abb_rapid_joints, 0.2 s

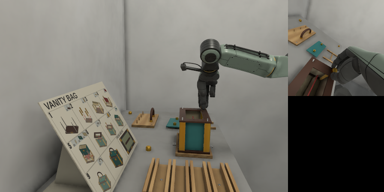R joints -11 34 71 -39 -112 93, 670 -14 157, -2 -2 -100, -8 -100 2, 14, tips 19 39 149, 31 71 151, 8 72 150, -13 51 67. Torso joints 758. Base. Camera 746 968 373, 19 -97 -18, -98 -19 -1
MoveAbsJ [-11.0,33.6,71.0,-39.3,-111.8,92.6], vmax, fine, tool0;
g_MoveTo 13.9;
Set_thumb [19.4,38.5,148.7];
Set_index [31.3,71.5,150.7];
Set_middle [8.0,71.7,149.5];
Set_ring [-13.4,51.3,67.4];
Set_torso [758.3];
Set_base [0.0,0.0,0.0];

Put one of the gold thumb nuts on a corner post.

MoveAbsJ [-10.9,32.5,72.9,-39.1,-110.5,90.5], vmax, fine, tool0;
g_MoveTo 14.4;
Set_thumb [19.4,37.8,148.6];
Set_index [31.1,71.9,149.7];
Set_middle [8.0,72.4,149.1];
Set_ring [-13.3,50.5,68.0];
